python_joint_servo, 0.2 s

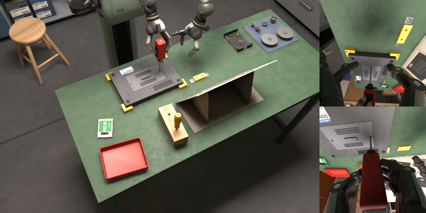R joints 143 3 -105 126 -68 9 123, 438 22 198, 54 -2 -84, 2 100 0, 36, tips 0 -28 144, 23 25 146, 0 25 146, -23 23 146. L joints 110 57 -93 123 -76 24 -18, 441 173 139, 0 -34 -94, 100 0 0, 65, tips 0 42 141, 23 -103 129, 0 -41 142, -23 -103 129. Torso joints 654. Base. Camera 1273 -429 1183, -47 25 -85, 46 89 1
right.servo_j([2.494, 0.059, -1.831, 2.200, -1.186, 0.161, 2.141])
right.gripper.move(0.036)
right.move_thumb(0.000, -0.028, 0.144)
right.move_index(0.023, 0.025, 0.146)
right.move_middle(0.000, 0.025, 0.146)
right.move_ring(-0.023, 0.023, 0.146)
left.servo_j([1.928, 0.996, -1.627, 2.151, -1.325, 0.427, -0.311])
left.gripper.move(0.065)
left.move_thumb(0.000, 0.042, 0.141)
left.move_index(0.023, -0.103, 0.129)
left.move_middle(0.000, -0.041, 0.142)
left.move_ring(-0.023, -0.103, 0.129)
torso.move(0.654)
base.move(0.000, 0.000, 0.000)

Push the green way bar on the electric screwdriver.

right.servo_j([2.479, 0.056, -1.844, 2.203, -1.177, 0.150, 2.139])
right.gripper.move(0.021)
right.move_thumb(0.000, -0.006, 0.137)
right.move_index(0.023, 0.012, 0.143)
right.move_middle(0.000, 0.012, 0.143)
right.move_ring(-0.023, 0.013, 0.143)
left.servo_j([1.930, 0.995, -1.626, 2.148, -1.327, 0.429, -0.312])
left.gripper.move(0.066)
left.move_thumb(0.000, 0.043, 0.141)
left.move_middle(0.000, -0.041, 0.143)
torso.move(0.653)
